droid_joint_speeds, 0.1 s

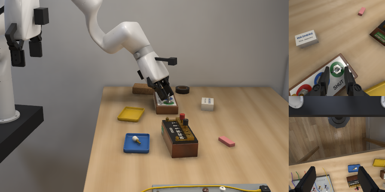R joints 42 -11 2 111 0 81 -136, 362 -37 298, 0 0 -100, 0 100 0, 89. L joints 5 24 -18 115 70 28 -94, 662 423 71, 53 -24 -81, -41 -91 0, 35. Camera 777 -885 520, -14 93 -34, 99 15 2

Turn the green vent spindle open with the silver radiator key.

[0.00, -0.01, 0.00, 0.01, 0.00, 0.00, 0.00, 0.00, 0.66, 0.15, -0.62, -0.15, -1.25, 0.08, 1.97, 0.61]
